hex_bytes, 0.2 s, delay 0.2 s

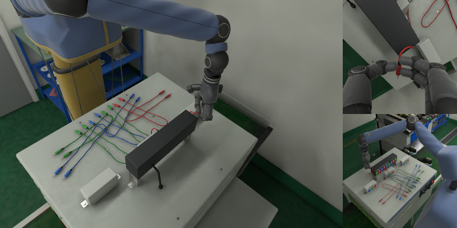R 192 693 637, 1 100 0, -12 1 99, 3, tips 0 -16 159, 15 8 161, -15 11 161. Base. Camera 887, 7 74 67, 100 -9 0

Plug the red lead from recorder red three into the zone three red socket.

A487357FE7EF8008F1FFF800800800800800800800800800800800800
